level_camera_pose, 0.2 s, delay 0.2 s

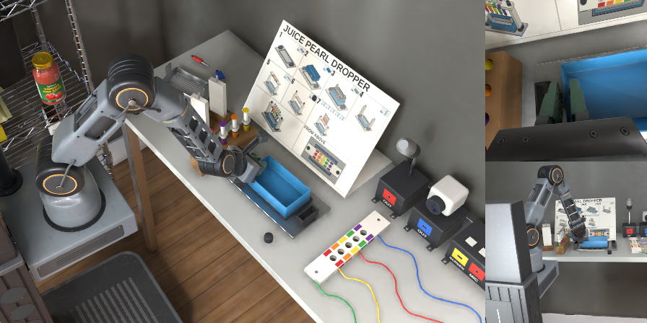R 42 1424 1126, 55 68 49, 66 0 -75, 15. Base. Camera 1471, 0 78 62, 100 0 0
R510856532555568549566500425015 B500500500

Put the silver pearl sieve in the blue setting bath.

R508844532556567549566500425015
